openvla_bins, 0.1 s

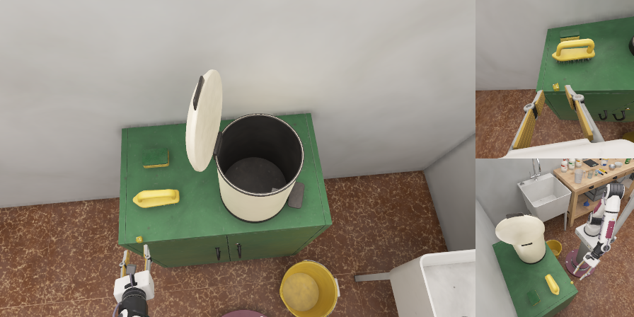R -321 303 1138, -21 -42 88, 96 -26 11, 50. Camera 1258, 0 -38 -93

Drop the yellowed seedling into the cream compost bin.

128 128 131 128 128 128 89
